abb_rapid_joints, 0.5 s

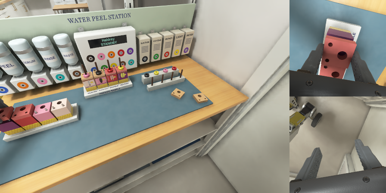R joints 128 90 -92 136 -63 115 1, 240 -330 254, 0 0 -100, 76 -65 0, 64. L joints 108 82 -110 95 93 -88 -58, 395 470 119, 0 -1 -100, 95 33 -1, 51. Torso joints 420. Base. Head -3 45. Camera 121 -5 445, 71 -4 -71, -6 -100 0
T_ROB_R: MoveAbsJ [128.2,90.4,-91.9,135.5,-62.7,114.7,1.5], vmax, fine, tool0;
T_ROB_R: g_MoveTo 63.9;
T_ROB_L: MoveAbsJ [108.1,81.7,-109.5,94.7,92.9,-88.2,-58.4], vmax, fine, tool0;
T_ROB_L: g_MoveTo 51.4;
Set_torso [419.5];
Set_base [0.0,0.0,0.0];
Set_head [-3.3,44.9];

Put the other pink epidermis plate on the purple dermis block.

T_ROB_R: MoveAbsJ [128.2,90.3,-91.9,135.5,-62.7,114.7,1.5], vmax, fine, tool0;
T_ROB_L: MoveAbsJ [106.5,81.7,-110.1,94.7,92.5,-86.1,-58.5], vmax, fine, tool0;
T_ROB_L: g_MoveTo 43.2;
